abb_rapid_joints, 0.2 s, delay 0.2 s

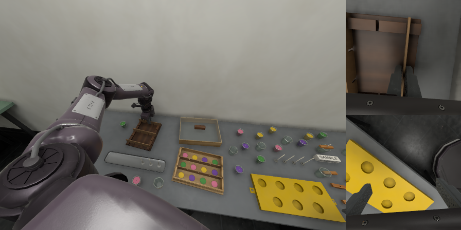R joints 97 75 -109 97 -78 0 43, 439 -424 1015, 0 0 -100, -93 36 0, 110. L joints 82 49 -123 51 -54 19 26, 524 497 882, 0 0 -100, 96 29 0, 6. Torso joints 854. Base. Head 32 46. Camera 124 43 1565, 58 37 -73, 54 -84 0
T_ROB_R: MoveAbsJ [97.4,74.5,-109.1,97.1,-77.7,0.2,43.4], vmax, fine, tool0;
T_ROB_R: g_MoveTo 110.0;
T_ROB_L: MoveAbsJ [81.7,49.2,-122.8,51.0,-54.5,18.8,26.2], vmax, fine, tool0;
T_ROB_L: g_MoveTo 5.9;
Set_torso [853.9];
Set_base [0.0,0.0,0.0];
Set_head [32.4,46.3];

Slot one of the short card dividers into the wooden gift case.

T_ROB_L: MoveAbsJ [82.3,49.5,-122.8,51.6,-55.0,18.6,26.1], vmax, fine, tool0;
T_ROB_L: g_MoveTo 0.3;
